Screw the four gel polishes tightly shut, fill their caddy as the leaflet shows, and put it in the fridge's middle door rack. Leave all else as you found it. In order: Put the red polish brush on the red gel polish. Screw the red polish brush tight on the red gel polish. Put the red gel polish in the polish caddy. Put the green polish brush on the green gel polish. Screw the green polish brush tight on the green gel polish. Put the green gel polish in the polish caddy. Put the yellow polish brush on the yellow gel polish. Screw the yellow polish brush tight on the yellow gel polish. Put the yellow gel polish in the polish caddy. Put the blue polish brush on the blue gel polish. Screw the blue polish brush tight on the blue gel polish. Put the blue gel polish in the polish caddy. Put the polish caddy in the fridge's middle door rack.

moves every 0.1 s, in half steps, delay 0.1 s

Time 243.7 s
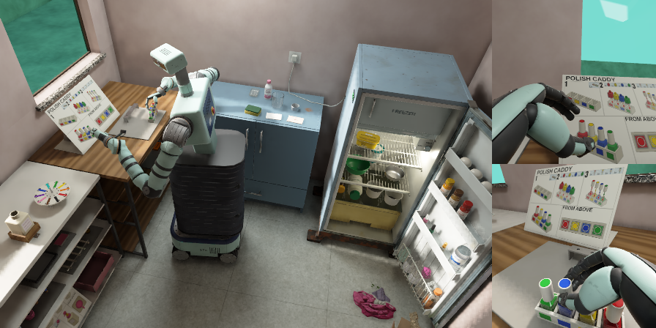C542 R355822729497569428400500504012t513526604i520551605m506550605e451778766 L308799636466545583586550508037t513486604i518436605m504436605e391820553

R501506498
R501506498
R503506499
hold
hold
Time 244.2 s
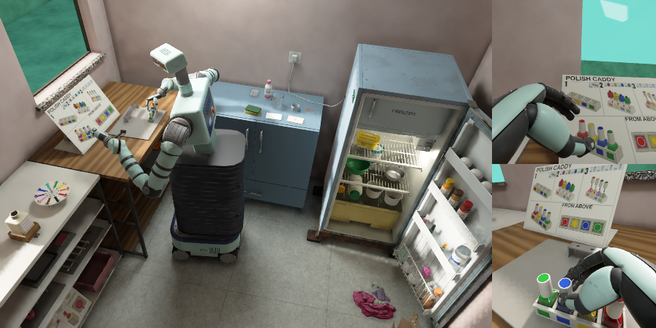C542 R355825729497569428400500505012t513526604i520551605m506550605e451779765 L308799636466545583586550508037t513486604i518436605m504436605e391820553

hold
R502498497e493484507
Re480448520
Re469426525
Re467424521
Re461434515
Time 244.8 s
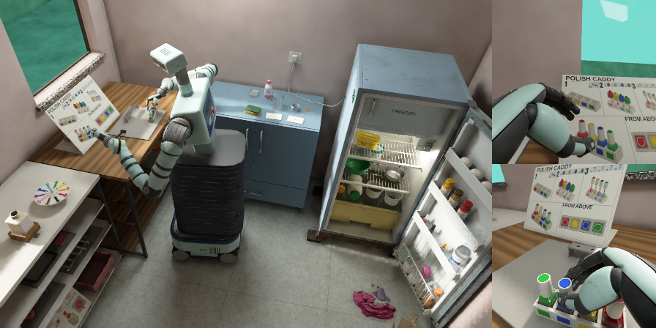C542 R355825729497569428400500504012t513526604i520551605m506550605e448770769 L308799636466545583586550508037t513486604i518436605m504436605e391820553

Re465444510
Re467454507
Re469456504
Re466462501
Re464460500
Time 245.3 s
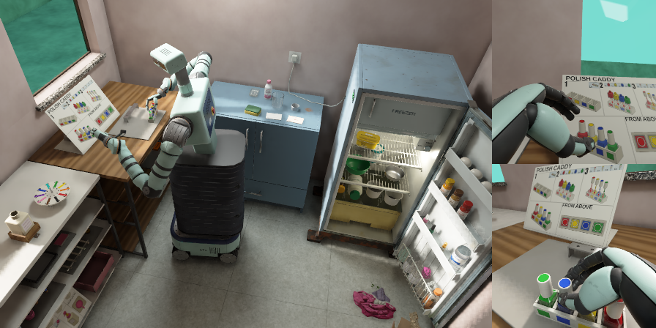C542 R355825729497569428400500505012t513526604i520551605m506550605e439754771 L308799636466545583586550508037t513486604i518436605m504436605e391820553

R502498497e465466499
Re466470497
Rt501509497i499495498m499496498e469474496 L503498492500498500500
Rt500503499i500498499m500498499 L505494463502492504500
R504496498t500499500i500501500m500501500 L508490429506484506500
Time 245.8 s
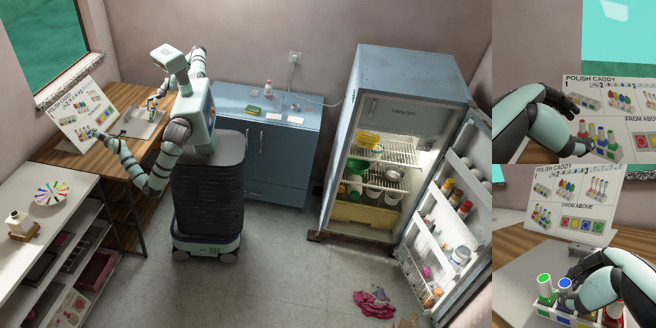C542 R355825729497569428400500505012t513526604i520551605m506550605e430745771 L309799635466545583586550509037t513486604i518436605m504436605e392820553

Rt500499500i500502500m500502500 L513488403505478508500
R502496497t500498500i500502500m500502500 L517488387503474509500
Rt500498500i500502500m500503500 L521490380501474510500
R503492499t500495500i500506500m500507500 L525492380499474509500
R504474501499502502500t500490500i500511500m500512500 L529500383497472508500
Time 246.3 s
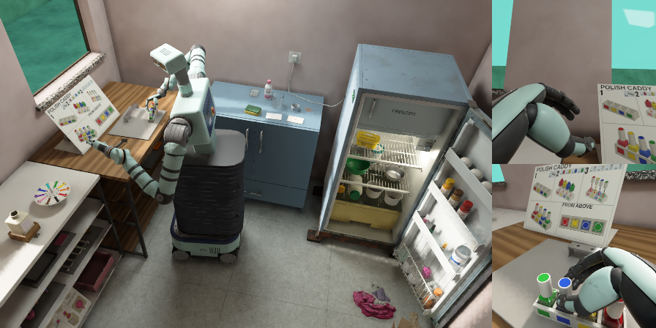C542 R355825729497569428400500505017t513523604i520553605m506552605e430744771 L311797608447540575579555527037t513486604i518436605m504436605e409823544

R508456498496504502500t500486500i500515500m500516500 L530512388497472505500
R519454493487512506500t500483500i500517500m500517500e463420476 L521536409499478494500
R524458496479524510500t500484500i500516500m500516500e460428474 L510560426502484487500
R518462502479536522500e484464485 L506576432505484482500
R506470499479542532500 L509588432507484478500
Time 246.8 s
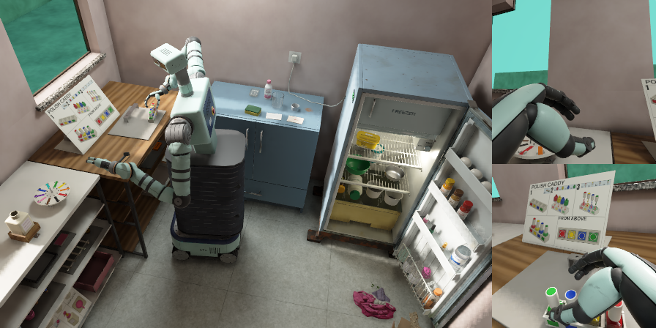C542 R358815729486562423401497515057t513504605i520574605m506574605e423728766 L317805581433542561572555542037t513486604i518436605m504436605e429821539

R493480496482546538500 L517592430505484477500
R486486493484546542500 L524590430505482477500e540490497
R482490491486546543500 L530590431507482478500
R480492487486546543500e570652517 L536588430507482478500
R479492484486546543500 L541586429504482479500
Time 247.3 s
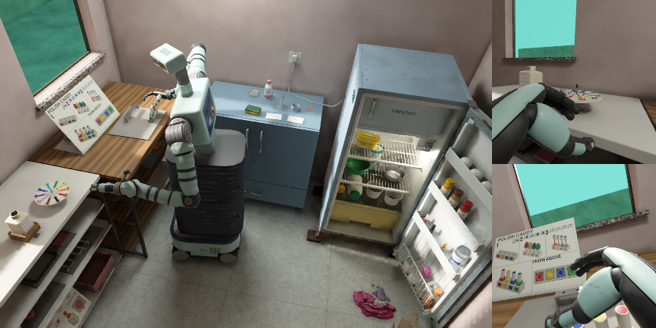C542 R353810728436535431423470556068t513499605i520579605m506579605e432745771 L322831561434552554574536557037t513486604i518436605m504436605e440819538

R479492484487548542500 L547582428504482479500
R483496479494552527500 L552580431506482480500
R489500469502556508500 L557580434506482480500
R494502465506560494500 L560584444504484479500
R497506465508560484500 L561588458503486478500
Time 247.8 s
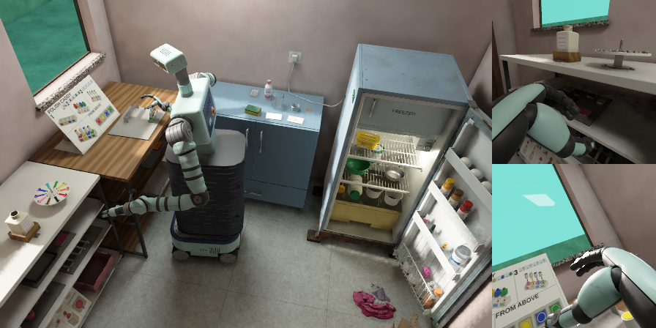C542 R347808724405508471470457585068t513499605i520579605m506579605e447791761 L335855542437562546569518570037t513486604i518436605m504436605e451816539

R498508463508560481500 L563594472503488478500
R495506463509560482500 L566596483504490476500
R501510472506552476500 L569594490504492476500
R505502510503500499500 L492476509498502506500
hold
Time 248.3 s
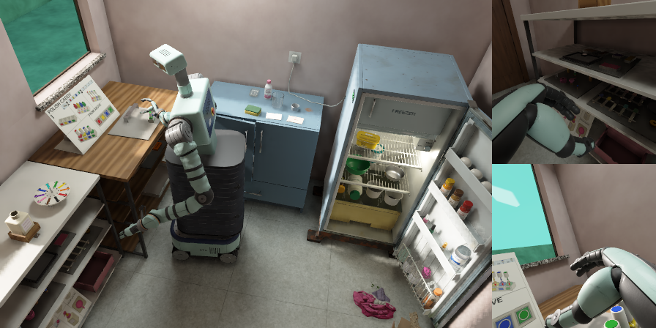C542 R346810718403520512502453588068t513499605i520579605m506579605e447818736 L353883534446573543563501578037t513486604i518436605m504436605e456816543

R501498506500500500500
R502496504 L499492502500500500500
hold
R502500504
R502500504 L501490503
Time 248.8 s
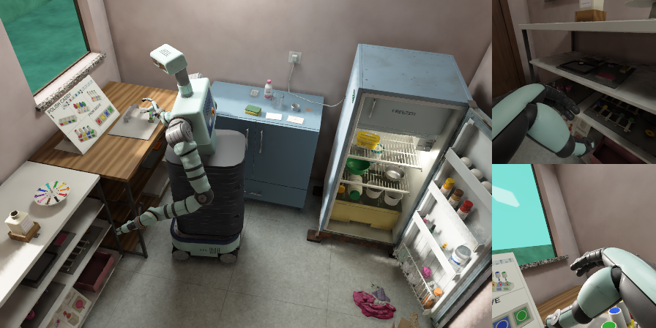C542 R346810718403520513502453588068t513499605i520579605m506579605e448818735 L348874535443570543564506576037t513486604i517436605m504436605e455816542

R502500504e501490498 L501480503e501492506
R502500504e499478497 L502472504499500502500e501484510
Re499470497 L502468501e499476509
Re501468496 L501468498e498474506
Re501466496 L501464498e500470507
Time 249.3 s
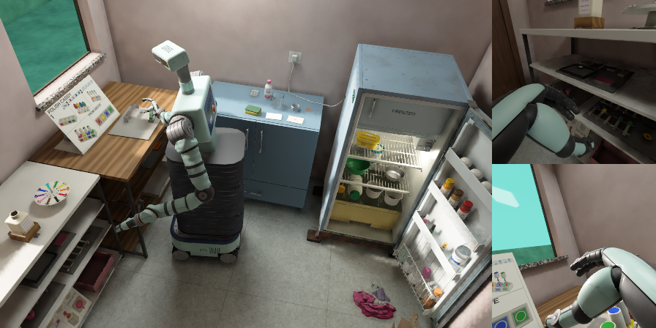C542 R346810719403519513502453588068t513499605i520579605m506579605e448814735 L348869535442569543564507576037t513486604i517436605m504436605e455813543

Re501464496 L501462498e501468506
Re499464494 L502462501e501466506
Re499464494 L502462501e500468507
R502498501e499468494 L502466501e501470506
Re499474494 L502472501e501474506
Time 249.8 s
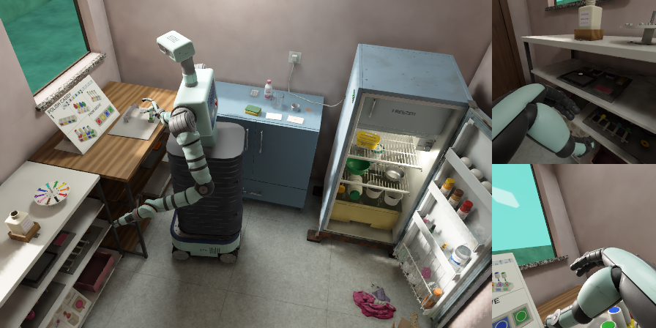C542 R346811719403519512502453588068t513499605i520579605m506579605e448804734 L348859535442569543564506576037t513486604i517436605m504436605e456804545

Re498480496 L502476501e501480506
R502496501 L502482501e501486506
hold
L500496500
hold
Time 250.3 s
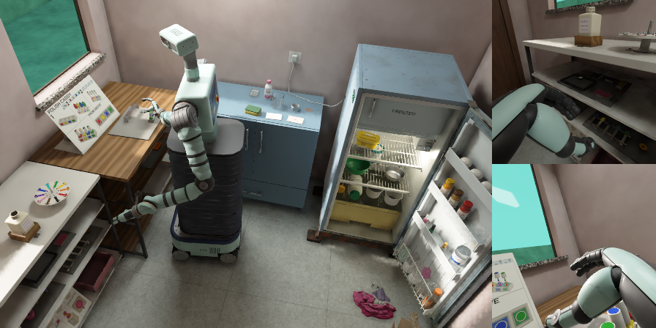C542 R346810719403519512502453588068t513499605i520579605m506579605e447799733 L348854535442570543564506576037t513486604i517436605m504436605e456799546

R500496500
hold
hold
R506498502498504492500 L515508495500496500500
R514500504496508481500 L536526485503492499500
R523504505495514471500 L553544477503488499500
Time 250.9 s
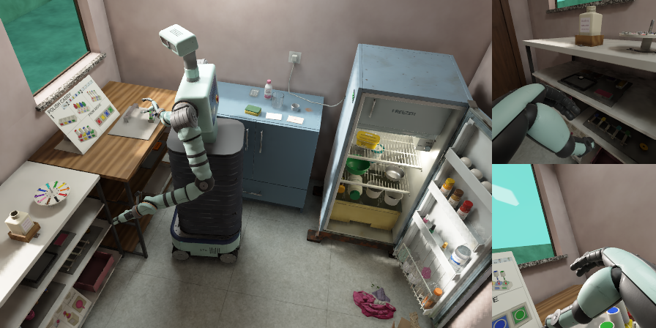C542 R346811719404522514502453588068t513499605i520579605m506579605e448799732 L349855535442570542563506577037t513486604i517436605m504436605e456799546

R532508506493518460500 L562560474502484497500
R532510509492520454500 L563574477504484491500
R528512509492522457500 L558582485507486486500
R518520505493518462500 L557582494506492480500
R508526503494512472500 L560578499501498477500
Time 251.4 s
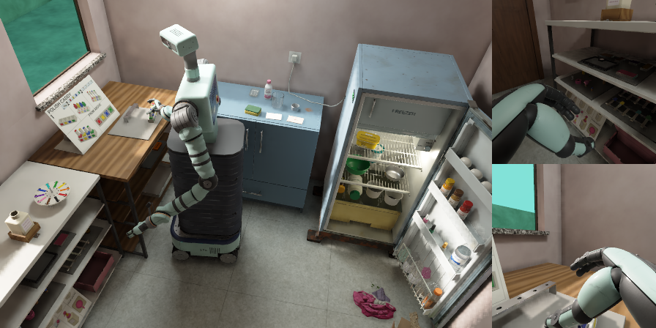C542 R355815722422557526501459591068t513499605i520579605m506579605e454803723 L365874529441571538553499585037t513486604i517436605m504436605e459800549

R502518501498508484500 L567568510492508476500
R500506500 L574552526482520476500
L569536533481524481500
L554522528485522486500
L534512517491514492500
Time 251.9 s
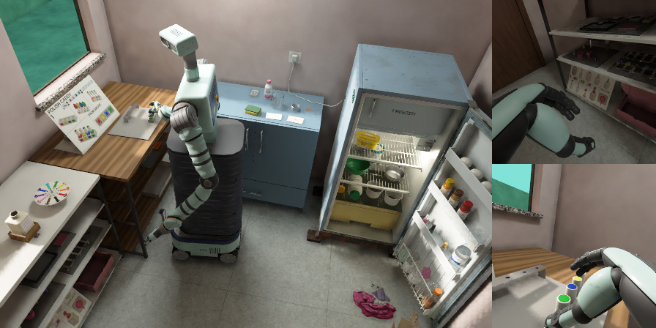C542 R356820722432567529501461592068t513499605i520579605m506579605e453805717 L384892533461585535561495579037t513486604i517436605m504436605e461799551

L513504506496506495500
hold
hold
L499496502
R502498501498500499500
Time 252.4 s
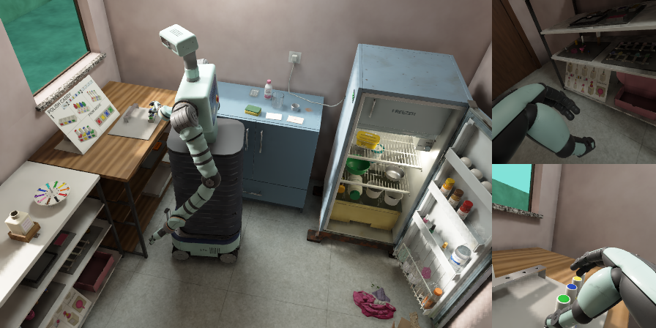C542 R356819722432567529501461592068t513499605i520579605m506579605e453805717 L389894535467588534566496575037t513486604i517436605m504436605e463799551

R502502501
R499516502500500500500
R499528502
R500530500
R502528501
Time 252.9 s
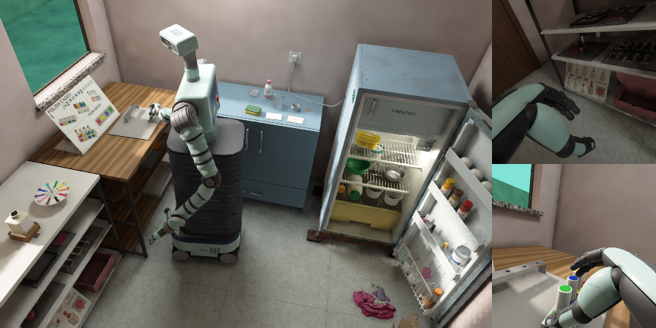C542 R356824722432568529501462592068t513499605i520579605m506579605e453805718 L389894535467588534566496575037t513486604i517436605m504436605e463799552

R501526503
R500522500
R500512500
Ri499500500
hold
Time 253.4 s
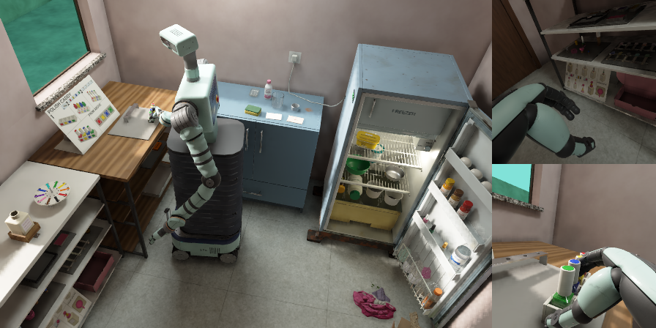C542 R356830722432568529501462592068t513499605i520580605m506579605e453805719 L389894535467588534566496575037t513486604i517436605m504436605e463799552

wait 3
R500500500
R499500502
hold
hold
Ri500499500m500499500
Rt500505500i500494500m500495500
R500498500501500503500
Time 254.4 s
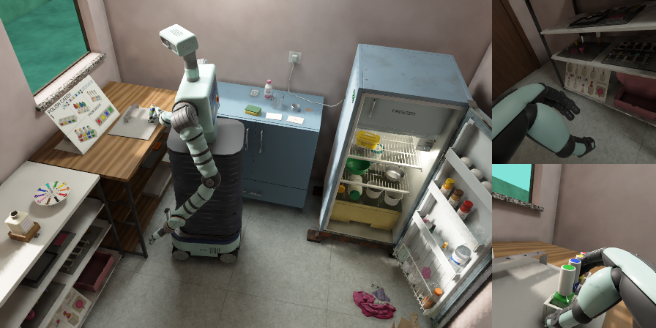C542 R356830722432568529501462592068t513499605i520580605m506579605e452805719 L389894535467588534566496575037t513486604i517436605m504436605e463799552

Rt500505500i501499500m499495500e497498508
R500498500499500497500t500505500m499495500
Rt500499500
Rm499495500
Rt499504500i500496500m500499500
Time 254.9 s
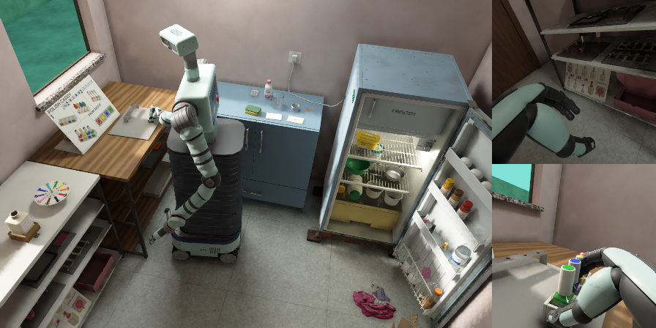C542 R356830722432568529501462592061t513503605i520578605m505575605e452804719 L389894535467588534566496575037t513486604i517436605m504436605e463799552

Rt500512500i500493501m500496500
Rt500519499i499490500m500492499
R500496500t501522498i499489500m500489498
R500480500
R500460500t501523497i500489500m499490499
R500436500t500522497i500489500m499490499
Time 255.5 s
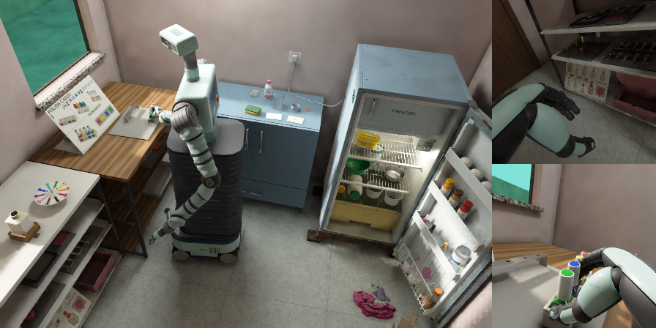C542 R356827722432568528501462593046t514511605i519570605m506569604e452804719 L389894535467588534566496575037t513486604i517436605m504436605e463799552

R502418497502502501500t500520496i500488499m500489499
R508406481502512501500
R511402464502522501500m500489498e469522420
R510422459502524501500e460518426
R507448464502520501500t501521496e466512435
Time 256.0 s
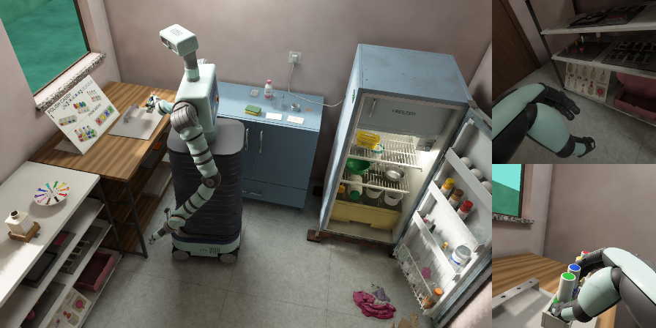C542 R358804717436568535511462592045t514511605i520569605m506569605e450808708 L389894535467588534566496575037t513486604i517436605m504436605e463799552

R506472480502512501500i499490499e480506461
hold
hold
hold
hold
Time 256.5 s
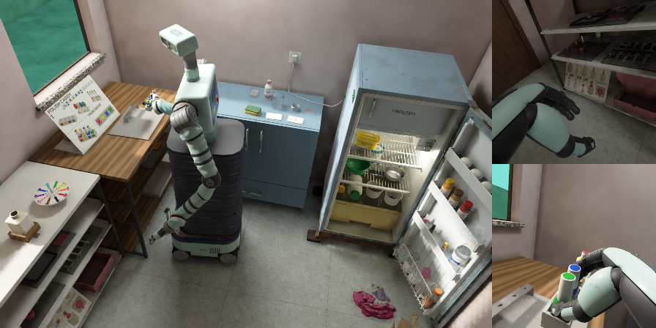C542 R359800714438568540518462591045t514511605i519569605m506568605e446809699 L389894535467588534566496575037t513486604i517436605m504436605e463799552

hold
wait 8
Rt502521496
hold
hold
Rt500521496
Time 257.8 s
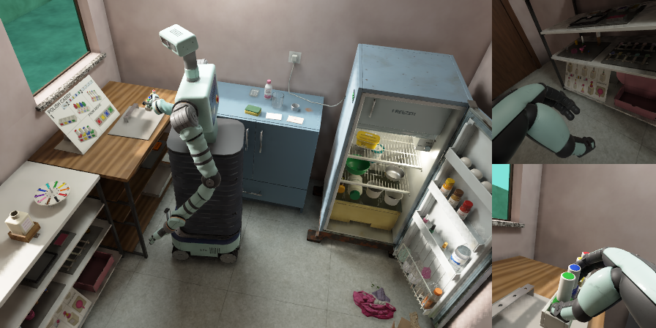C542 R359800714438567540518462591045t515511605i519569605m505568605e446809699 L389894535467588534566496575037t513486604i517436605m504436605e463799552

hold
hold
hold
hold
Rm500489497
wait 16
Rt499521496
hold
hold
hold
hold
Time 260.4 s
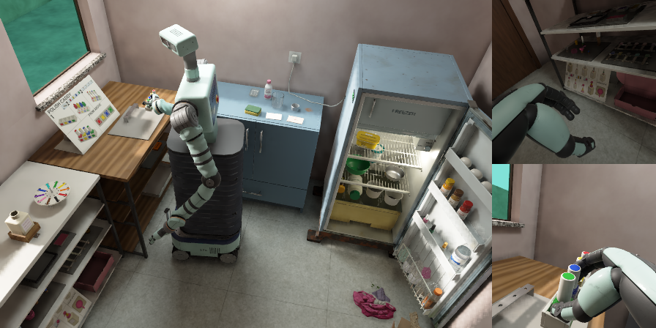C542 R359800714438567540518462591045t514511605i519569605m506568605e446809699 L389894535467588534566496575037t513486604i517436605m504436605e463799552

Rt500521496
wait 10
Rt501521496
hold
hold
hold
hold
hold
hold
Rt500521496
hold
hold
hold
hold
hold
hold
hold
hold
Rm500489496
hold
hold
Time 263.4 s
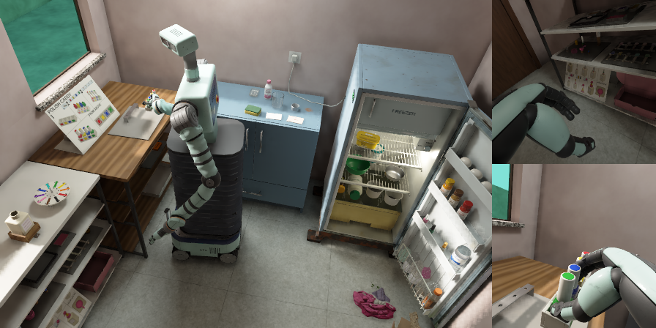C542 R359800714438567540518462591045t514511605i519569605m506568605e446809699 L389894535467588534566496575037t513486604i517436605m504436605e463799552

Ri499490499
hold
hold
hold
Rm500489497
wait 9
R497514512495494497500e498496537
R494534524487488494500e499492571
R492548535483486494500e504484589
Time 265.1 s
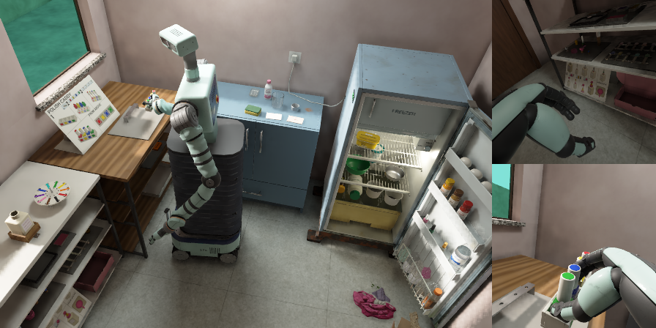C542 R358802714438569538515463592045t514511605i519569605m506568604e445809703 L389894535467588534566496575037t513486604i517436605m504436605e463799552

R489554538481484492500
R491552532486486493500
R496546521492490495500m500490498
R498538513493492496500
R500534507
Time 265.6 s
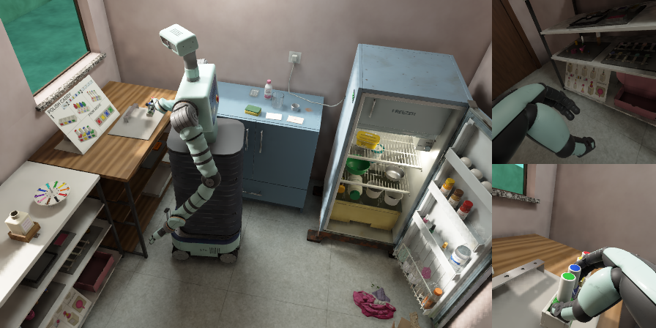C542 R356817722439576520502476597044t514511605i519569605m506567604e446803725 L389894535467588534566496575037t513486604i517436605m504436605e463799552

R501532503
R502528501
R502514501
hold
hold
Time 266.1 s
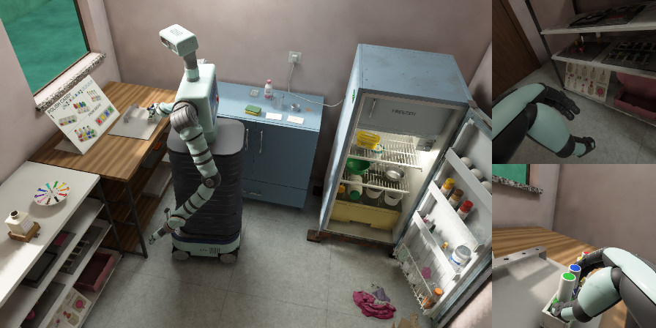C542 R355825723439577518500477597044t514511605i519569605m506567604e447802728 L389894535467588534566496575037t513486604i517436605m504436605e463799552

hold
hold
R500500500
R500504500
R502506501
R502508501
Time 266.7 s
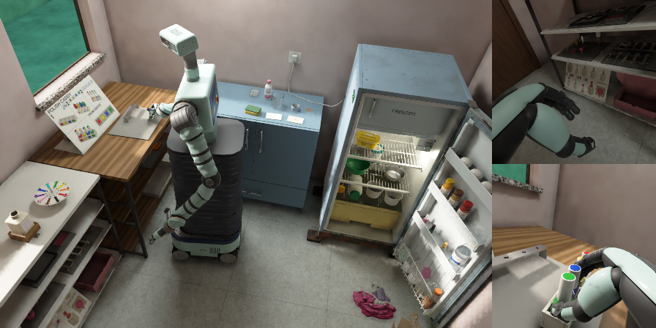C542 R355826723439577518500477597044t514511605i519569605m506567604e447802728 L389894535467588534566496575037t513486604i517436605m504436605e463799552

R501508498
R501508498
R500508500
R500496500t500521496
Ri499489499
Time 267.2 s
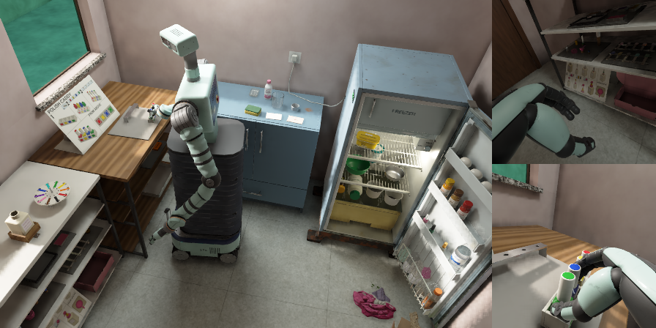C542 R356828723439577518500477597044t514512605i519569605m506568604e447802728 L389894535467588534566496575037t513486604i517436605m504436605e463799552

R499498502
Ri499490499
hold
hold
Rt501521496
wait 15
Rt502521496
hold
hold
hold
hold
hold
hold
hold
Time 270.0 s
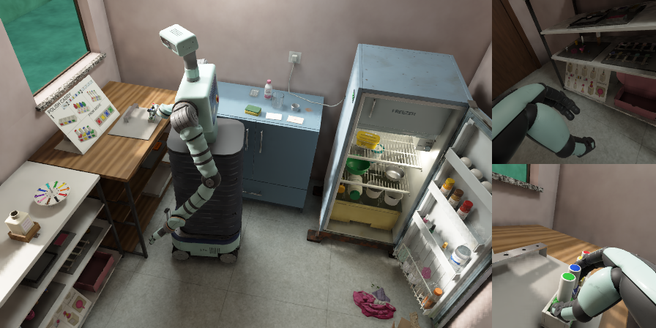C542 R356828723439577518500477597044t514511605i519569605m506568604e447802728 L389894535467588534566496575037t513486604i517436605m504436605e463799552

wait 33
Rt502521496
hold
hold
R500500500497500501500t502516497i499492499m500493499
Rt500506500i500497500m500497500
R500500500499500502500t500499500i500501500m500501500
R500502500t500499500i500501500
Rt500499500i500502500m500502500
R500498500t500498500i500502500m500502500
